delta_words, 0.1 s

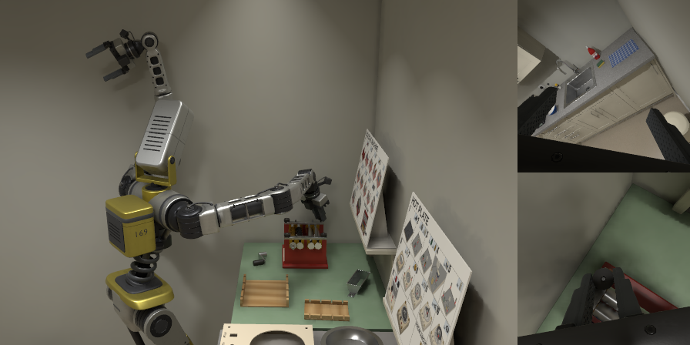R 241 797 2012, 31 90 30, 68 1 -74, 24. L -582 182 1952, -90 42 -10, 28 75 60, 110. Base. Camera 1806, 0 29 96, 100 1 0

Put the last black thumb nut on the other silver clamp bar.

R left 1 down 4 near 1 tipaway 0 close 23 L right 0 B500500500
